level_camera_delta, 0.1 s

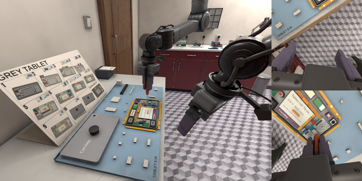R 56 281 567, 0 100 0, -73 0 68, 16. L 167 257 285, -16 96 23, 82 0 58, 94. Base. Camera 395, -1 47 88, 100 1 0

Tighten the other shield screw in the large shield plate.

R499500500499546500498 L500500500 B500500500
